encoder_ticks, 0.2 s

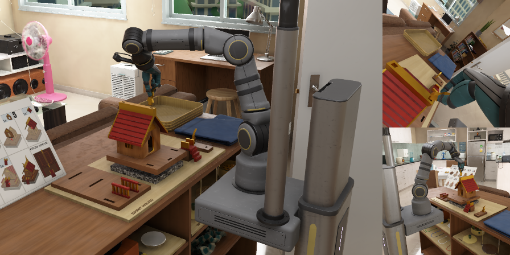R joints 29 14 56 84 -44 103 115, 443 14 299, 3 2 -100, -3 -100 -3, 0, tips 13 31 104, 15 47 105, 5 37 56. Torso joints 539. Base. Camera -419 1183 728, 48 -80 -36, -86 -52 0
2383,2210,2684,3008,1545,3215,3360,0,13,31,104,15,47,105,5,37,56,539,0,0,2048

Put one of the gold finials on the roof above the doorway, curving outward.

2341,2295,2689,2948,1495,3307,3377,0,14,42,100,16,37,102,5,37,56,538,0,0,2048
